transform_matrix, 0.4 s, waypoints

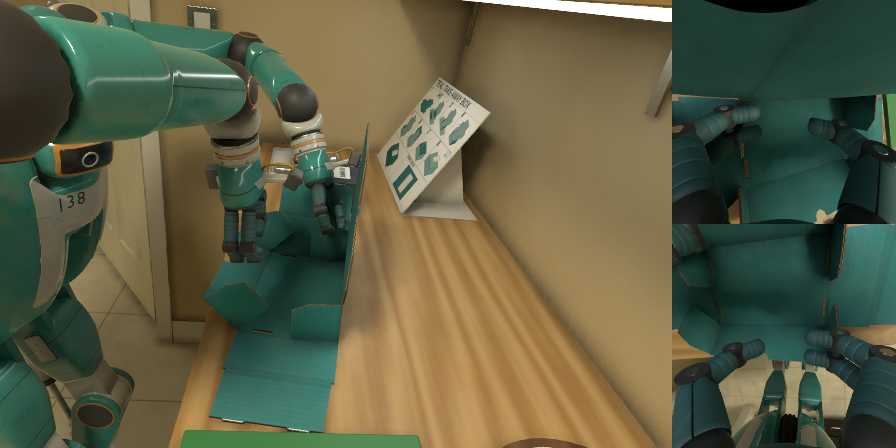R 417 -54 117, 15 17 -97, -2 -98 -17, 39, tips 0 -29 134, 12 27 130, -12 28 130. L 535 65 84, 39 -39 -84, -15 -92 36, 46, tips 0 32 129, 12 -31 130, -12 -30 131. Base. Camera 516 -632 466, 2 89 -46, 99 3 11
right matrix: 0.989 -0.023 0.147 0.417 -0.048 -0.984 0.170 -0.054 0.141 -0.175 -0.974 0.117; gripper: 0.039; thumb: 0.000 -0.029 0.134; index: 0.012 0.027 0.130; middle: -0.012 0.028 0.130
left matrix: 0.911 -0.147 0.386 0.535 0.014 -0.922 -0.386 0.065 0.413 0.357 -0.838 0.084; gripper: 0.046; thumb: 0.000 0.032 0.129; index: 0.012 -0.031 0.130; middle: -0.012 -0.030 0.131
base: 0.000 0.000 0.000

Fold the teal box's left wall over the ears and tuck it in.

right matrix: 0.996 -0.025 0.085 0.372 -0.053 -0.935 0.351 -0.066 0.071 -0.354 -0.933 0.115; gripper: 0.047; thumb: 0.000 -0.032 0.130; index: 0.012 0.031 0.130; middle: -0.012 0.032 0.130
left matrix: 0.917 -0.137 0.376 0.534 0.029 -0.915 -0.403 0.066 0.399 0.380 -0.835 0.071; gripper: 0.052; index: 0.012 -0.032 0.130; middle: -0.012 -0.042 0.136
base: 0.000 0.001 0.000
